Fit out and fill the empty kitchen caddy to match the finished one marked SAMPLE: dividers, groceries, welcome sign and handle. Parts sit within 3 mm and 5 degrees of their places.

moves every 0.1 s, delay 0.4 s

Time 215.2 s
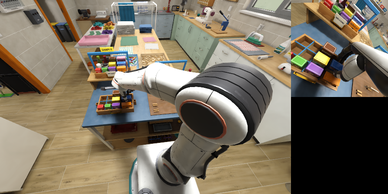C549 R464644377500600496492504600041t521535677i534597678m509598678r486559580l469559572e528530275

R501492500t500501501
R501485500
R501481499
R501483499
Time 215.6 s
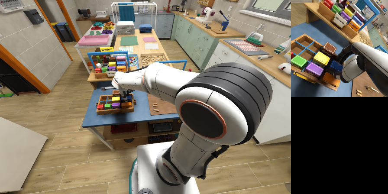C549 R464644377500600496492504600043t521533676i534598678m509597678r486559580l469559572e528530275

R501489500t500501500r500500505l501498505
Rt500501500r500499505l500498504
Rt500502499r500498510l501497508
Rl500499505
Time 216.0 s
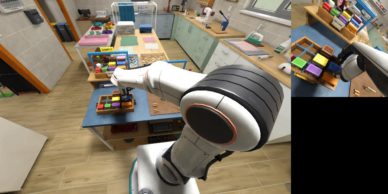C549 R464638377500600497492503600042t521534677i534598678m509597678r486559580l469559572e529530273

R502498500t500499500i500502500m500502500r499499506l500500504
R511496503l500500502
R522495508500501500500r500500503l501500502
R535495513500503500500l501500502
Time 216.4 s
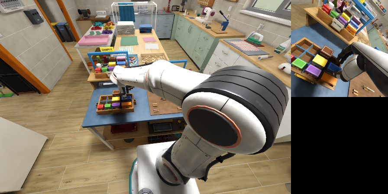C549 R464636377500600496492504600041t522535677i534598678m509597678r486558588l469556579e530529272

R544495516500505500500r500500502l501500502
R550496518501507500500l500499502
R551497519501509500500
R552497520501510499500
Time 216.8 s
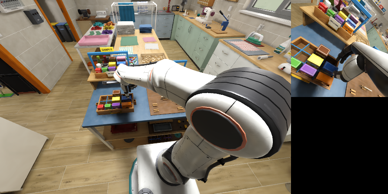C549 R470635379500600496493504600044t522534677i534600678m509599678r486557593l469556582e531529271

R551498520501510499500
R551498519501511499500l501500500
R552498519501512498500
R552498519501513498500
